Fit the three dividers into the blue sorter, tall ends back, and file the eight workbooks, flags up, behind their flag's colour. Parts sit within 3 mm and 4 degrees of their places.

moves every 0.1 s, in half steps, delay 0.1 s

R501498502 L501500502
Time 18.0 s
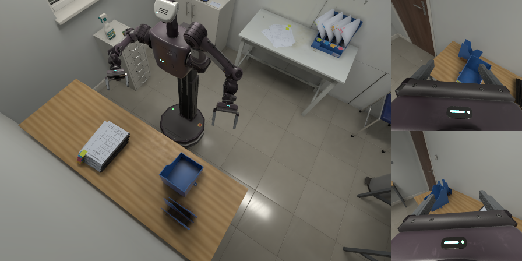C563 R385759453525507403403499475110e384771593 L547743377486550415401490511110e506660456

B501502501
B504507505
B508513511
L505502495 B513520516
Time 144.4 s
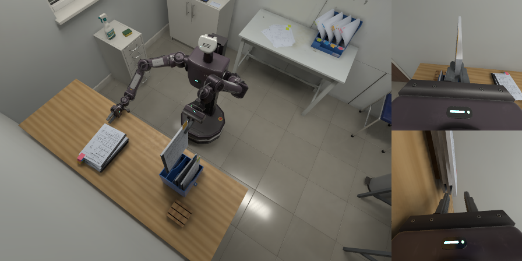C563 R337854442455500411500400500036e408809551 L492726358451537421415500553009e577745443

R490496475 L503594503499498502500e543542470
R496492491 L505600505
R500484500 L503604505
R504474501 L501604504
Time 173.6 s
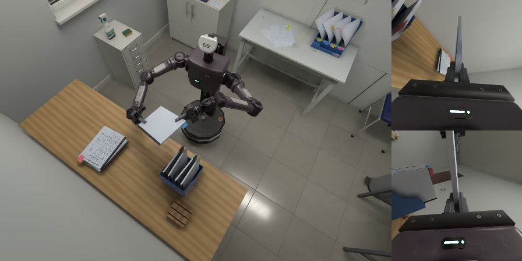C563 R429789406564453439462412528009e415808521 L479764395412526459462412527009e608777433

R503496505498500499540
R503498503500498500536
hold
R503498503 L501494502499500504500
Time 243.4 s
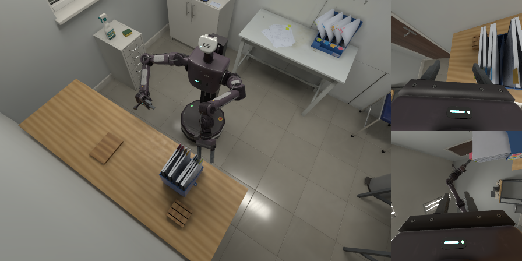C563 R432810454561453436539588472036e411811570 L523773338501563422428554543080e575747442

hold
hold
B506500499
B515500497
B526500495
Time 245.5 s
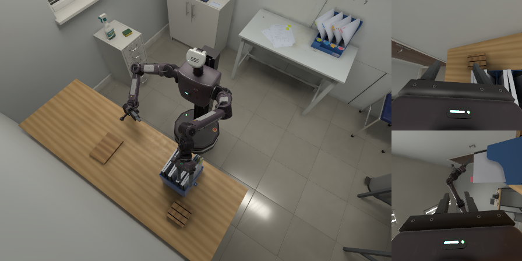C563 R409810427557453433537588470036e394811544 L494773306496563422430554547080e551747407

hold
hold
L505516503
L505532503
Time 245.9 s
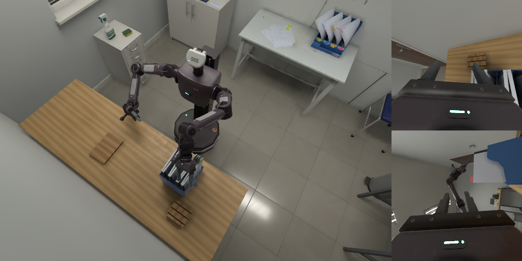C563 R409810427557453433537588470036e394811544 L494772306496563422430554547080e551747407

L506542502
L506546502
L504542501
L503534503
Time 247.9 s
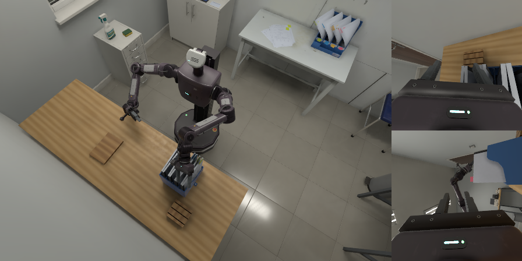C563 R409810427557453433537588470036e394811544 L492788308496563422430554547080e556751403

L501500502
L501500502
L499498504
hold
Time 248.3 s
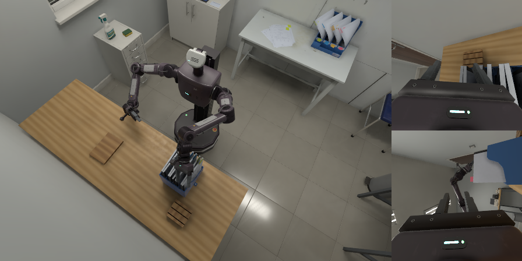C563 R409810427557453433537588470036e394811544 L492788308496563422430554547080e555751403

L501498504
L501500502
L501500502
hold
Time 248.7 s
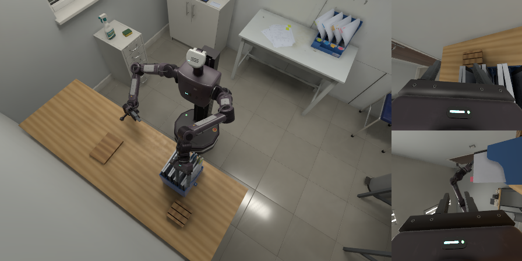C563 R409810427557453433537588470036e394811544 L491788308496563422430554547080e555751403

hold
L504498501
L504496501
L504494501
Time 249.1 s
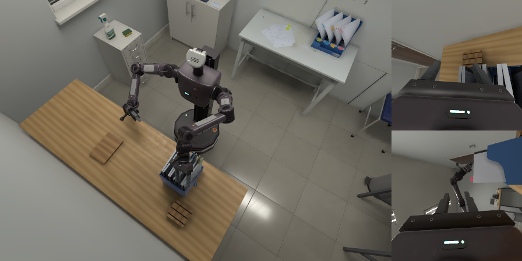C563 R409810427557453433537588470036e394811544 L491788308496563422430554547080e555751403

L503492503
L501486502
L501474502
L504462501
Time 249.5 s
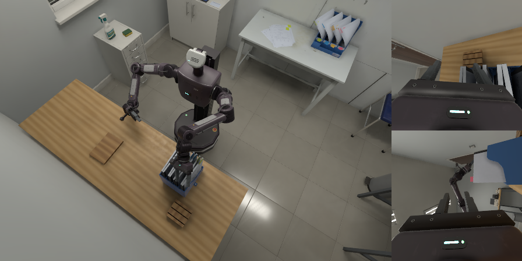C563 R409810427557453433537588470036e394811544 L491786308496563422430554547080e554750404

L504452501
L503448503
L503456503
L504468501
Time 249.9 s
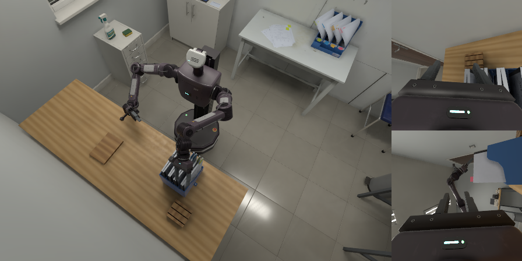C563 R409810427557453433537588470036e394811544 L491777308496563422430554547080e551748406

L504484501
hold
hold
hold
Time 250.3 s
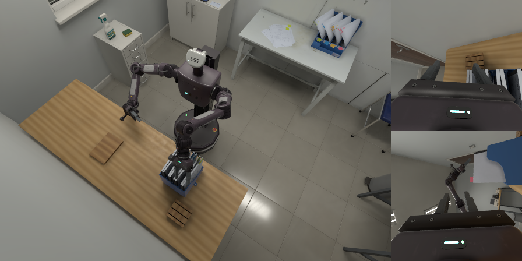C563 R409810427557453433537588470036e394811544 L491773308496563422430554547080e549747407

hold
L519486507498506508500
L538472514496512515500
L562458531497520526500
L571454552497524534500
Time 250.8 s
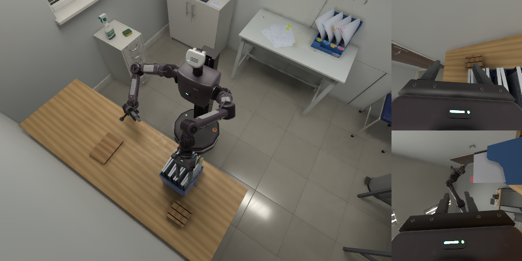C563 R409810427557453433537588470036e394811544 L494770310490561422430551549080e559746407

L570464580501522537500e658534520
L560480602507518535500e637544529
L548496616512506524500
L540508618515494512500
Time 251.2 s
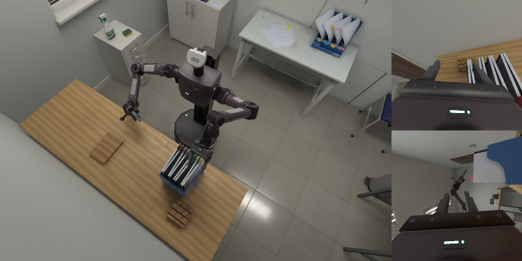C563 R410810427557453433537588470036e394811544 L509762326462555426427532561080e594752411

L533510606516486502500
L531508589516482496500e507470529
L524504566512484493500e500456533
L519498544508486494500e494458531
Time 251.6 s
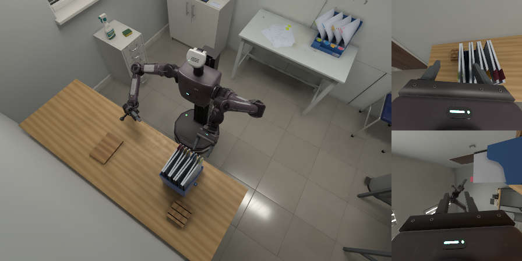C563 R409810427557453433537588470036e394811544 L516764348466561429421522557080e603754417

L513500522505492495500e493472519
hold
hold
L502500501
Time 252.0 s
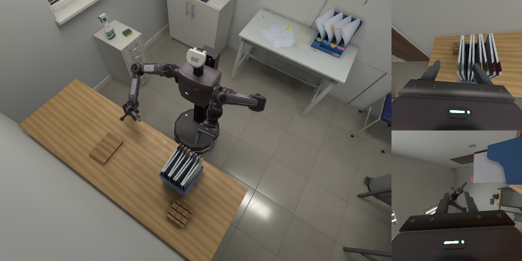C563 R409810427557453433537588470036e394811544 L519764354472565429418523553080e602748421

hold
hold
L501498504
hold
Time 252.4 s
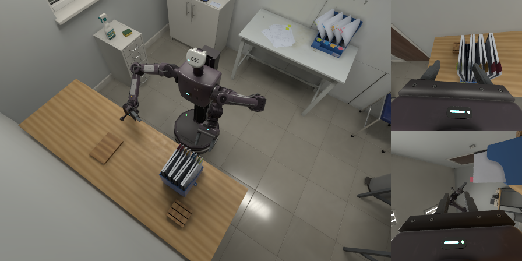C563 R409810427557453433537588470036e394811544 L519764354472565429418523553080e602748421

L501498502
hold
hold
hold
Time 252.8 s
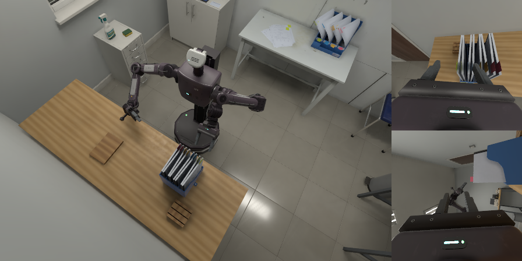C563 R409810427557453433537588470036e394811544 L519764354472565429418523553080e602748421

hold
hold
hold
hold
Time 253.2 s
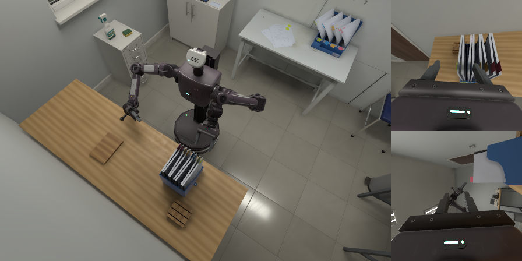C563 R409810427557453433537588470036e394811544 L519764354472565429418523553080e602748421

done
